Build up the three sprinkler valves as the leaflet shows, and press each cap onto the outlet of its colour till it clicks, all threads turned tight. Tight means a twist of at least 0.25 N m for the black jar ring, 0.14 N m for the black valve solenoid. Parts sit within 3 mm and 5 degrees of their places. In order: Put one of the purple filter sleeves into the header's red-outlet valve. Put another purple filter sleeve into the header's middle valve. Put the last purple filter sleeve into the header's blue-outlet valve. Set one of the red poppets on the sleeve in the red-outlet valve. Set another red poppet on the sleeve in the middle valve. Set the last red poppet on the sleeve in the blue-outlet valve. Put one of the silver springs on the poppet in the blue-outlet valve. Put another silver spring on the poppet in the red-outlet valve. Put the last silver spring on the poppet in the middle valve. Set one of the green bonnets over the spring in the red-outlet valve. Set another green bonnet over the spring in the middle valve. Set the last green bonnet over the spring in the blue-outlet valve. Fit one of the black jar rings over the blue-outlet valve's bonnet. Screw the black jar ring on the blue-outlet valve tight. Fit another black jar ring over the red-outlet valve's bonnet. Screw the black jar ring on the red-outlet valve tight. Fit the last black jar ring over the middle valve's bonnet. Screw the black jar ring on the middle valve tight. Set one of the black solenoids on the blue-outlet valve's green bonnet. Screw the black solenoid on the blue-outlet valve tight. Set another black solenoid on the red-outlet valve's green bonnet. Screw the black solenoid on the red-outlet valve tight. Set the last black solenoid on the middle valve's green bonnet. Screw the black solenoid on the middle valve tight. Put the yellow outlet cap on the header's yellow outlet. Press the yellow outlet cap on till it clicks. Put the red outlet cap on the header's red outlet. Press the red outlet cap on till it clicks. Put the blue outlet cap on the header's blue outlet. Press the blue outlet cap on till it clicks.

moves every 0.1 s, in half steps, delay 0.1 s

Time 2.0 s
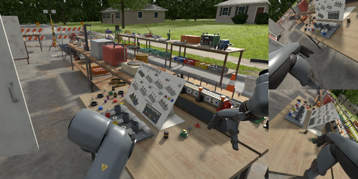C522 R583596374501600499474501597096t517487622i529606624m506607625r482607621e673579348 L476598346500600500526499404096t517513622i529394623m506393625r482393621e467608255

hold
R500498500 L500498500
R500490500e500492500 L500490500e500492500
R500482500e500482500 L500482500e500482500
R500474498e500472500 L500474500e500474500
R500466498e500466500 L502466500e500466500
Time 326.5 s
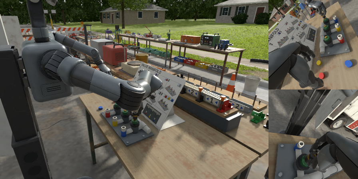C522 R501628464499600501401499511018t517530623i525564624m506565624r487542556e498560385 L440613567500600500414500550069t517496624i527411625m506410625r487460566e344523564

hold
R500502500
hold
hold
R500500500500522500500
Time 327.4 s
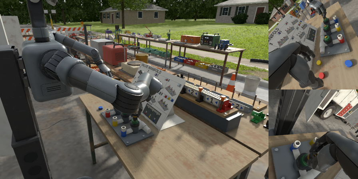C522 R501628464500600500415500552018t517530623i525564624m506565624r487542556e493557372 L440613567500600500414500550069t517496624i527411625m506410625r487460566e344523564

R498502498502606500500
R496502501502598500500
R494504503500588500500e464496452
R494504503500584500500e453540458
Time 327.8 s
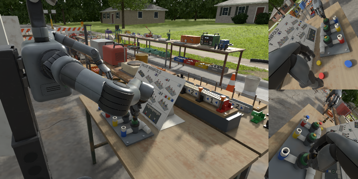C522 R500628463500600500467500594018t517530623i525564624m506565624r487542556e487552361 L440613567500600500414500550069t517496624i527411625m506410625r487460566e344523564

R496502503502584500500e442576464
R498504502502588500500e431606479
R500504502500596498500
R500504500498606498500
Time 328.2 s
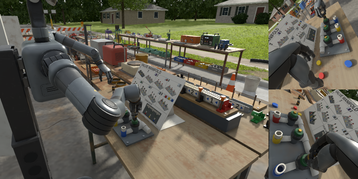C522 R499629464498600500530500595018t517530623i525564624m506565624r487542556e476566354 L440613567500600500414500550069t517496624i527411625m506410625r487460566e344523564

R502504502500610498500
R503504504500610498500
R501504504498610500500
R501504504498608500500e475582613
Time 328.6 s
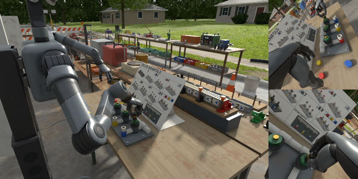C522 R500629465499600501594501535018t517530623i525564624m506565624r487542556e461596370 L439613567500600500414500550069t517496624i527411625m506410625r487460566e344523564

R500502502496588499500
R500500498496564499500
R497498496498536500500
hold
